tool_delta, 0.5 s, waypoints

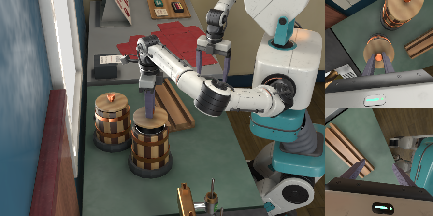R 207 929 1555, 1 100 0, 88 -1 -48, 105. L -40 889 1245, 0 100 0, 15 0 99, 27. Base. Camera 1130, 0 57 82, 100 0 0

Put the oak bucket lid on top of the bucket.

R500500500 L500500510500500500490 B500500500
